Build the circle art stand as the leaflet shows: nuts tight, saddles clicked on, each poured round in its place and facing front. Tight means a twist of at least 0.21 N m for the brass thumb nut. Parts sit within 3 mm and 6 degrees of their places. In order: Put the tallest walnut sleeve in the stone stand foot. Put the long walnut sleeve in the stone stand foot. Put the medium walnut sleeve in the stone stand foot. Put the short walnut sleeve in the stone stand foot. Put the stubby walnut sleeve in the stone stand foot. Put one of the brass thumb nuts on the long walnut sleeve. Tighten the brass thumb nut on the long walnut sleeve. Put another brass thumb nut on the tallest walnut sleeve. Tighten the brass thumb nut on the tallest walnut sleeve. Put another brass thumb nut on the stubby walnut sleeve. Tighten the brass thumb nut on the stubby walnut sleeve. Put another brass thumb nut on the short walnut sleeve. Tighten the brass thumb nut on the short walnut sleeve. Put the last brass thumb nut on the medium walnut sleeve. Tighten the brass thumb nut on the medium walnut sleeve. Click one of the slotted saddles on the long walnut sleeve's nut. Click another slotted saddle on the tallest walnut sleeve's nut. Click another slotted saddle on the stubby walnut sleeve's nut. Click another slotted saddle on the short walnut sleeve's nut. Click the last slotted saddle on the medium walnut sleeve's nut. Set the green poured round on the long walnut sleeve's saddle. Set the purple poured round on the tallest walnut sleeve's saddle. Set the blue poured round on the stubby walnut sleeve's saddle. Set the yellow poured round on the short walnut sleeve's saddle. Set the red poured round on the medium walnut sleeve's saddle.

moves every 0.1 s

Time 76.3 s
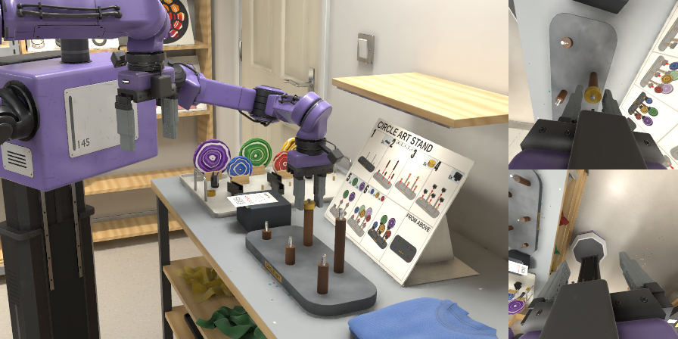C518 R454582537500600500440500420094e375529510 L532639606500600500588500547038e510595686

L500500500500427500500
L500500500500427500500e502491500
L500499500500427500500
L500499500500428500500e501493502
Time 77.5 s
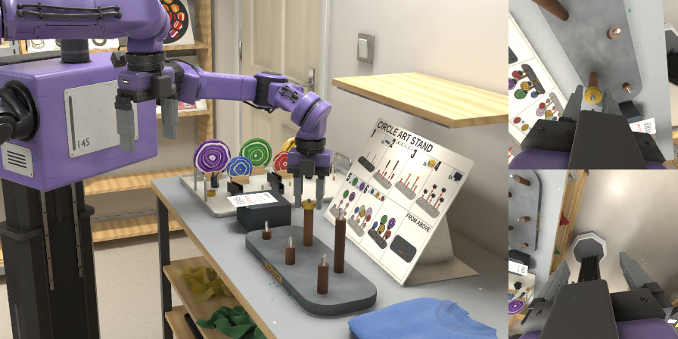C518 R454582537500600500440500420094e375529510 L532639606500600500403500524038e511586688

L500499500500427500500
L500500500500427500500e501494499
L500500500500427500500
L500499500500427500500e501493499
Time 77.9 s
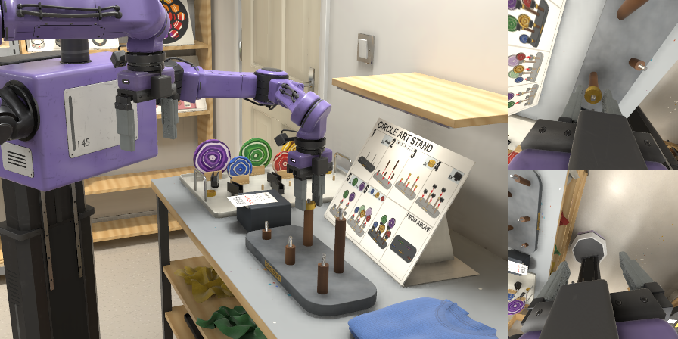C518 R454582537500600500440500420094e375529510 L532638606500600500417500444038e512584688

L500499500500427500500
L500499500500428500500e500495501
L500500500500428500500
L500500500500428500500
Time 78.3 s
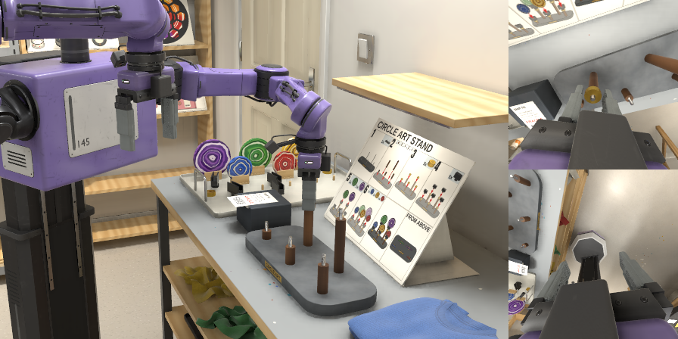C518 R454582537500600500440500420094e375528510 L532638606500600500486500401038e512581687

L500500500500440500500e500496501
L500499500499462500500
hold
hold
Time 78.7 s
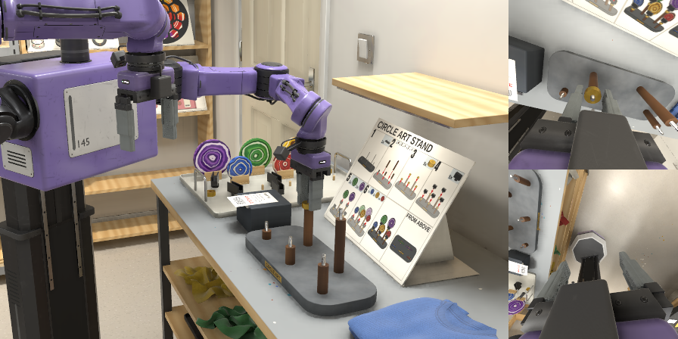C518 R454582537500600500440500420094e375528510 L532638606500600500548500412038e512580688

L499500500500499500492
hold
hold
L500500500500501500492
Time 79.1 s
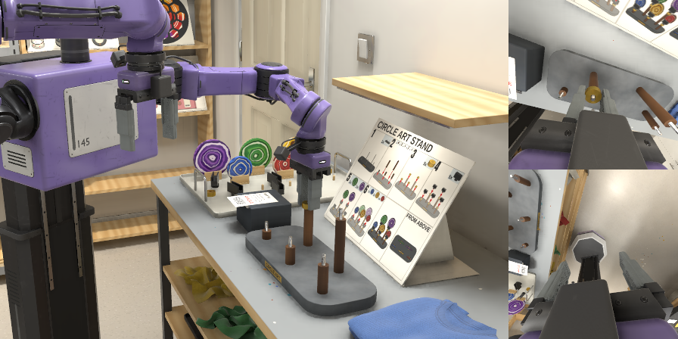C518 R454582537500600500440500420094e375528510 L532638606500600500549500413030e512580688

hold
hold
L500500500500512500500
L500500500500534500492
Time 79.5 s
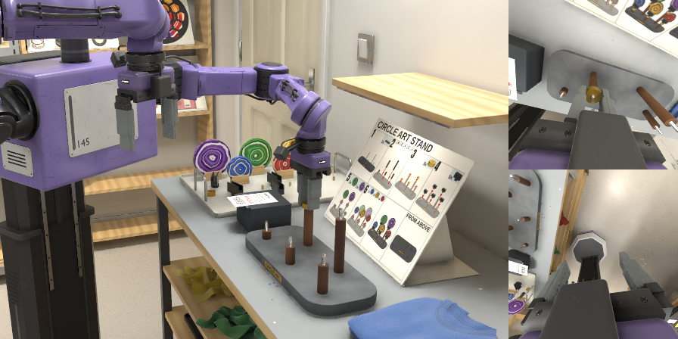C518 R454582537500600500440500420094e375528510 L532638606500600500547500412027e512580688

L500500500500556500500
L500500500500568500500e500506499
L500500500500572500500
L500500500500572500500e499510501
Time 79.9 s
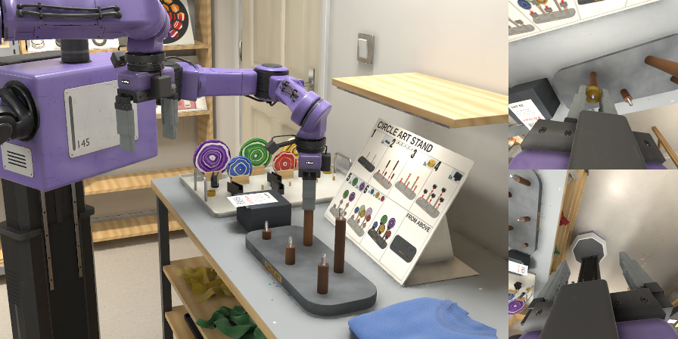C518 R454582537500600500440500420094e375529510 L532638606500600500480500402027e512581688

L500500500500572500500
L500500500500573500500
L500500500500573500500e499509500
L500500500500573500500
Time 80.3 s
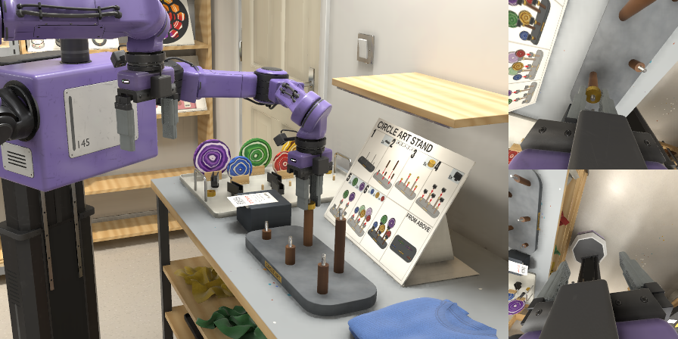C518 R454582537500600500440500420094e375529510 L532638606500600500420500441027e512584688

L500500500500572500500
L500500500500572500500e499508500
L500500500500573500500
L500500500500573500500e499509499
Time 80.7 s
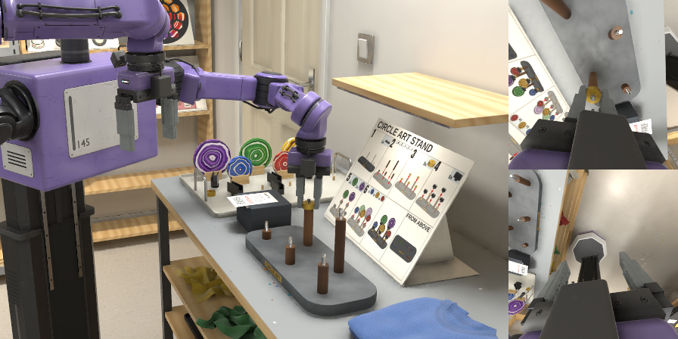C518 R454582537500600500440500420094e375529510 L532638606500600500405500530027e511587687

L500500500500573500500
L500500500500572500500e498510501
L500500500500572500500
L500500500500573500500
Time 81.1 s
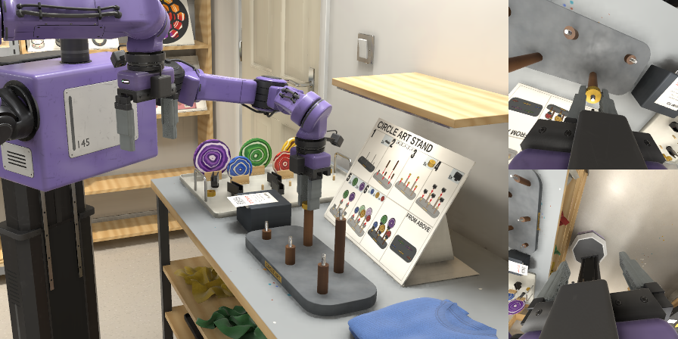C518 R454582537500600500440500420094e375529510 L532638606500600500458500591027e511589687

L500500500500573500500e498510500
L500500500500573500500
L500500500500573500500e498512498
L500500500500572500500
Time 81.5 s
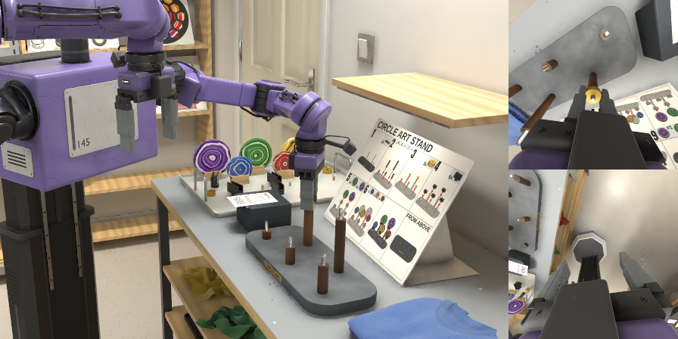C518 R454582537500600500440500420094e375529510 L532638606500600500530500595027e511592687

L500500500500572500500e498510499
L500500500500572500500
L500500500500573500500e497513498
L500500500500573500500
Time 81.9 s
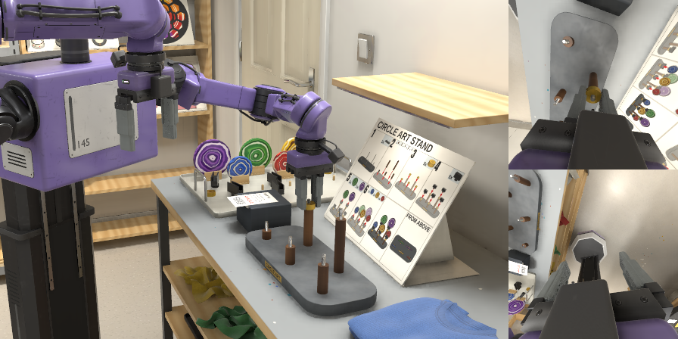C518 R454582537500600500440500420094e375529510 L532638606500600500595500532027e510595686

L500500500500561500500
L500500500500538500500
hold
hold
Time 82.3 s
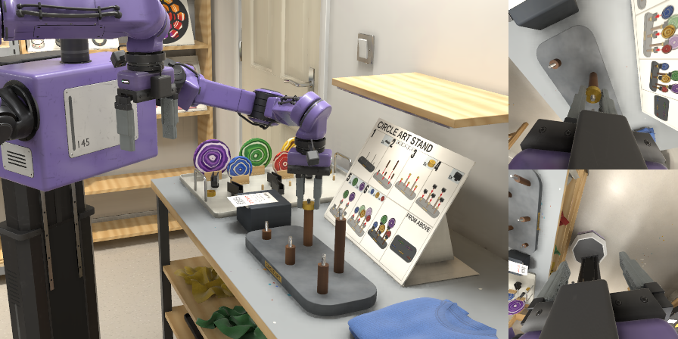C518 R454582537500600500440500420094e375529510 L532639606500600500598500479027e509598686

hold
hold
L500500500500500500511
hold
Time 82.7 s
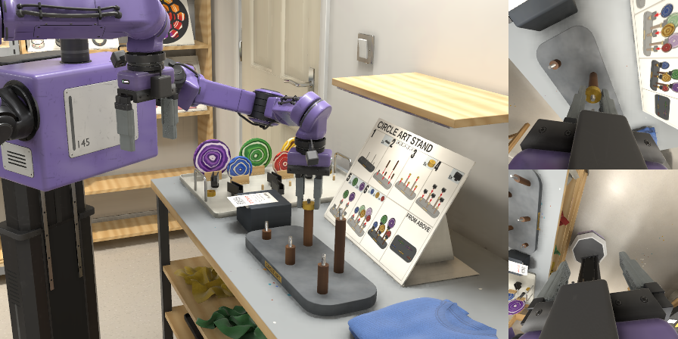C518 R454582537500600500440500420094e375529510 L532639606500600500598500478028e509598686

hold
hold
L500500500500488500500e500501500
L500500500500465500500
L500500500500444500500e502492501
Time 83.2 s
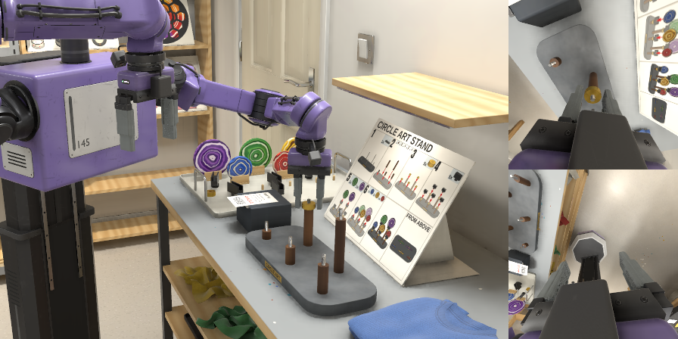C518 R454582537500600500440500420094e375529510 L532639606500600500600500491038e510598686

L500499500500432500500
L500499500500429500500e502491501
L500500500500428500500
L500500500500427500500
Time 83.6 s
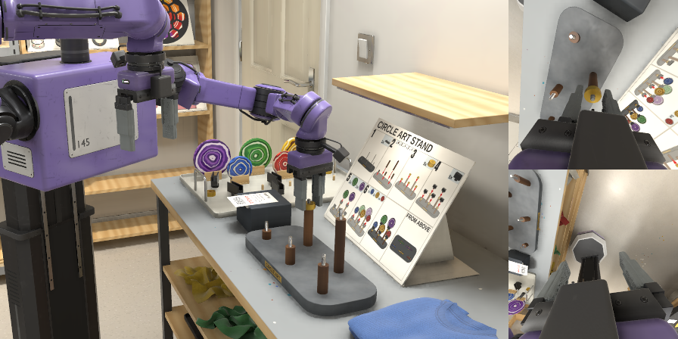C518 R454582537500600500440500420094e375529510 L532638606500600500576500565038e510594686

L500500500500427500500e501492503
L500500500500427500500
L500500500500428500500
L500499500500428500500e501492502
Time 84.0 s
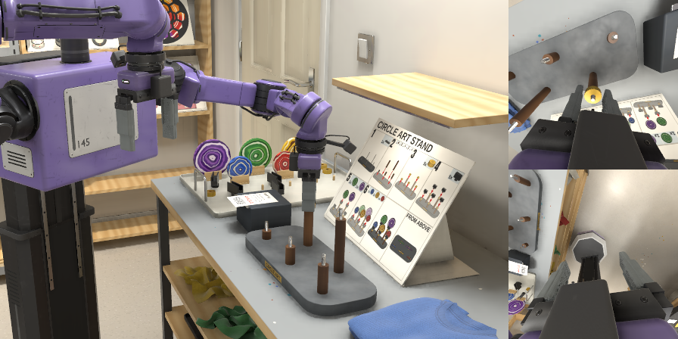C518 R454582537500600500440500420094e375529510 L532639606500600500503500600038e511591687

L500500500500428500500
L499500500500427500500
L500500500500427500500e501492501
L500499500500427500500
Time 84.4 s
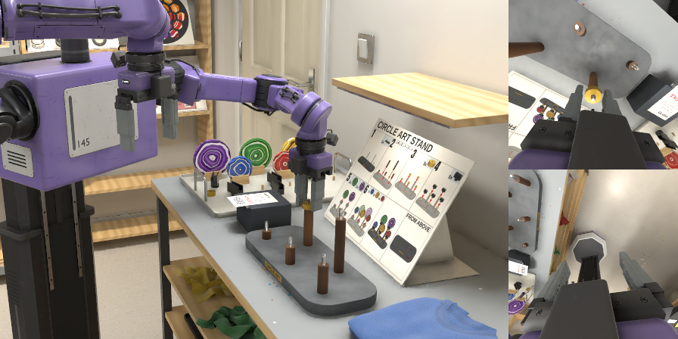C518 R454582537500600500440500420094e375529510 L532639606500600500428500569038e511588687

L500500500500428500500e501494500
L500500500500428500500
L500500500500428500500e501493500
L500499501500427500500
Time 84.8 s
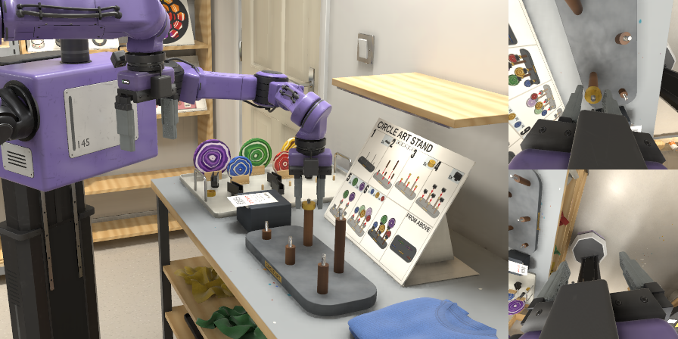C518 R454582537500600500440500420094e375529510 L532639606500600500400500503038e512585687

L500499500500427500500e500495502
L500500500500427500500
L500500500500428500500
L500500500500428500500e501494499
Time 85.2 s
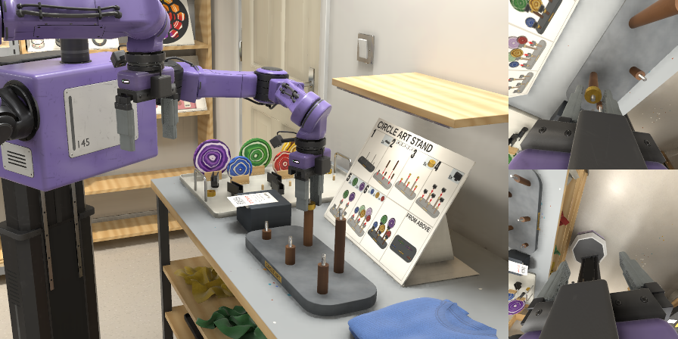C518 R454582537500600500440500420094e375529510 L532639606500600500439500421038e512583687

L500500500500428500500
L499500500500427500500
L500500500499427500500e500495500
L500499500499440500500
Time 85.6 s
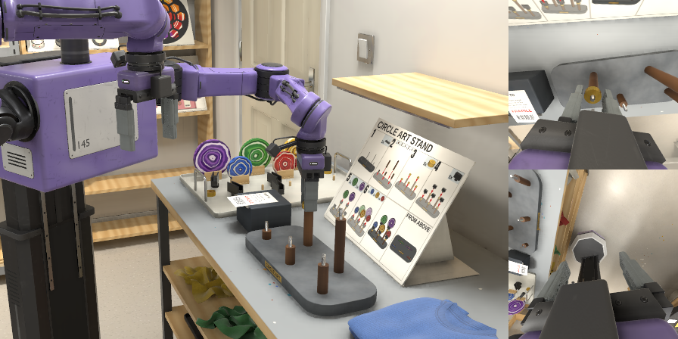C518 R454582537500600500440500420094e375529510 L532639606500600500518500402038e512580687

L500500501499462500500
hold
hold
L500499499500500500492
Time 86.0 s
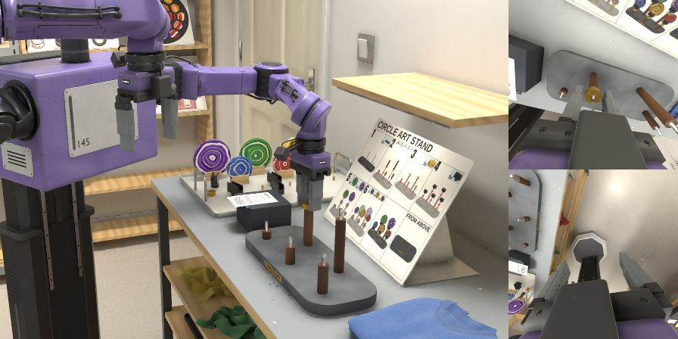C518 R454582537500600500440500420094e375529510 L532639606500600500549500413038e512580688

hold
L500500499500500500492
L499500500
L500500500500500500492
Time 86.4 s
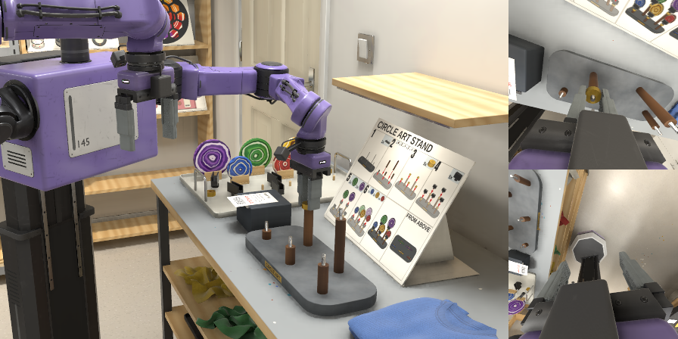C518 R454582538500600500440500420094e375529510 L532638606500600500549500413028e512580688

hold
L500500500500513500492
L500500500500535500500
L500500500500556500500e500505499
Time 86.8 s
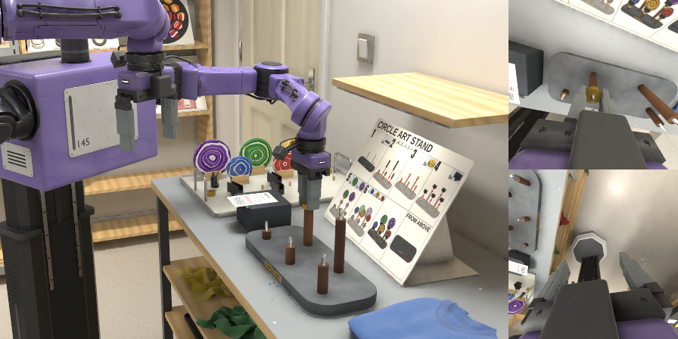C518 R454582537500600500440500420094e375529510 L532638606500600500537500407027e512580688

L500500500500568500500
L500500500500571500500e500508498
L500500500500572500500
L500500500500572500500e499510500
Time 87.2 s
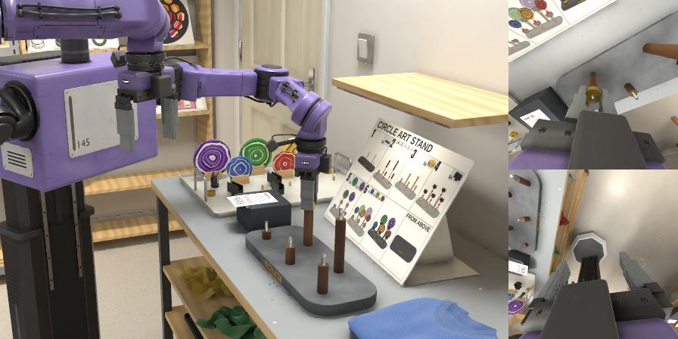C518 R454582537500600500440500420094e375529510 L532638606500600500460500408027e512582688

L500500500500573500500
L500500500500573500500
L500500501500573500500e499509500
L500500501500573500500
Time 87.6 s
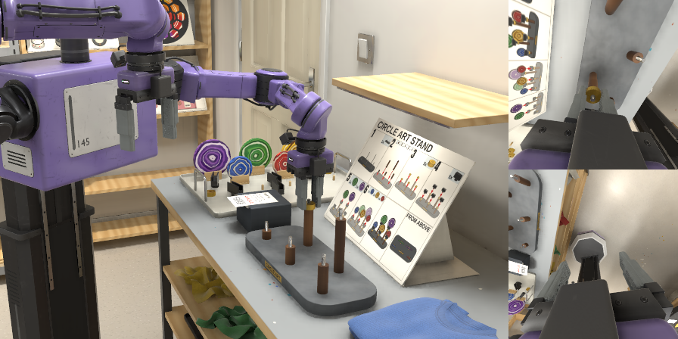C518 R454582537500600500440500420094e375528510 L532639606500600500405500468027e512584687

L500500501500572500500
L500500501500572500500e499508500
L500500501500572500500
L500500501500573500500
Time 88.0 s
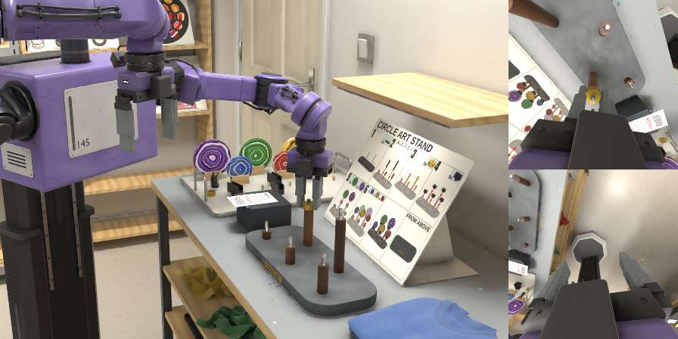C518 R454582537500600500440500420094e375529510 L532639606500600500413500549027e511587687

L501500501500573500500e498510501
L501500501500573500500
L501500500500573500500
L501500500499573500500e498509500
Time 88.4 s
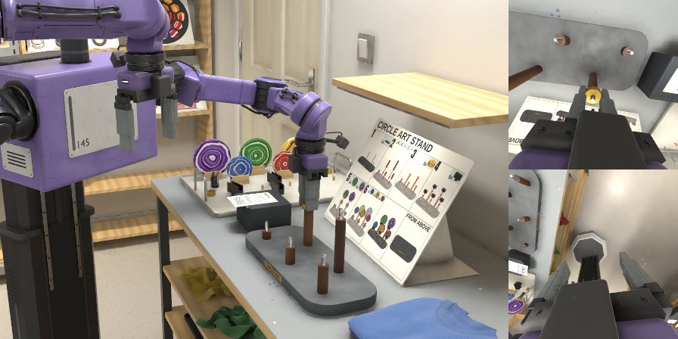C518 R454582537500600500440500420094e375529510 L532639606500600500468500595027e511590687

L501500500499572500500
L501500500499572500500e498511498
L501500500499572500500
L501500500499573500500e498511498
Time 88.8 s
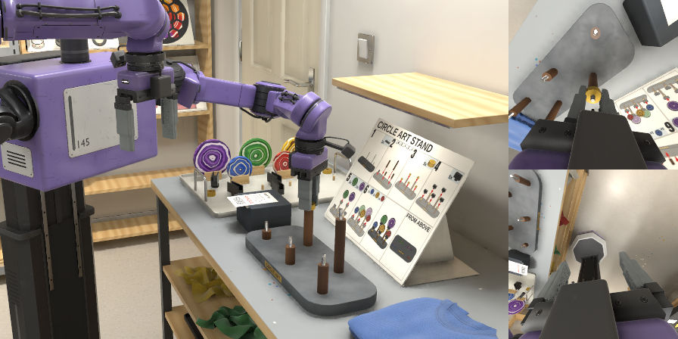C518 R454582537500600500440500420094e375529510 L532639606500600500558500582027e510593687

L501501500499573500500
L501501500499573500500e497512498
L501501500500573500500
L500501500500560500500
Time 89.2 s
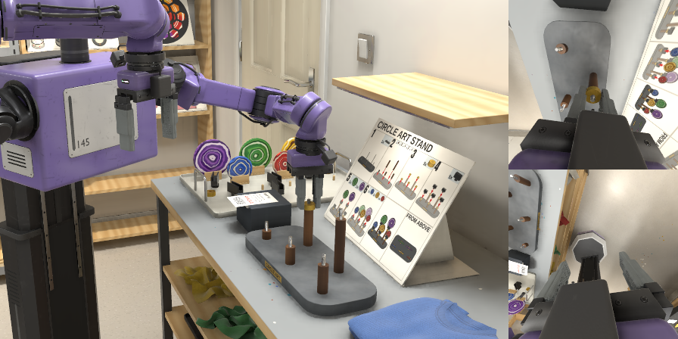C518 R454582537500600500440500420094e375529510 L532639606500600500599500511027e510596686

L500500500500538500500e498508499
hold
hold
hold
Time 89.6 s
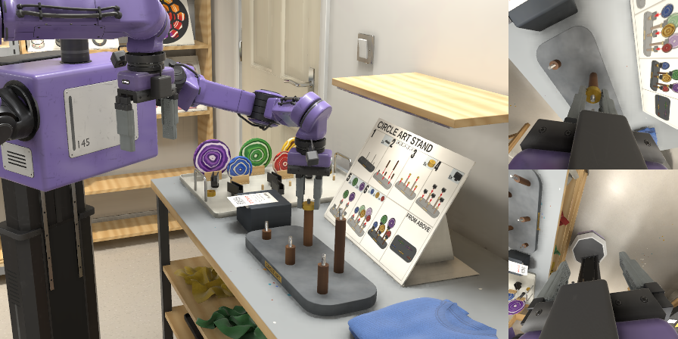C518 R454582537500600500440500420094e375529510 L532639606500600500598500478027e509598686

hold
L500500499500500500511
hold
hold
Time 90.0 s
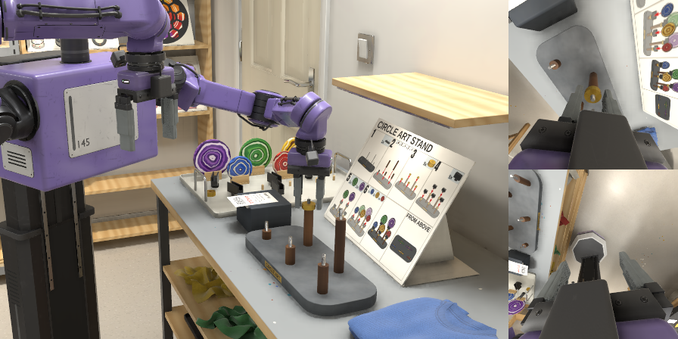C518 R454582537500600500440500420094e375529510 L532639606500600500598500478038e509598685

hold
L500500500500496500500
L500500501500478500500
L500500501500457500500
